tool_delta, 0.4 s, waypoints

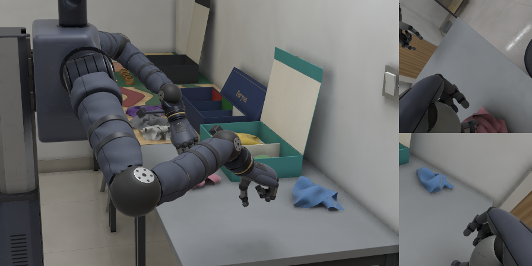R 160 629 1413, -1 96 27, 94 -8 34, 29, tips 15 16 125, 15 77 126, 6 43 74, -10 40 66, -21 39 59. L -30 676 1772, 21 97 11, -23 -6 97, 11, tips 15 -29 125, 15 -65 125, 7 -44 74, -10 -40 66, -21 -39 60. Base. Camera 1556, 1 31 95, 100 -2 0

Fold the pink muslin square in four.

R500500500500500500499t500500500i500499500m500500500l499500500 L510490529501500500500t500500499i500500500m500500500r500500500l500499500 B500500500
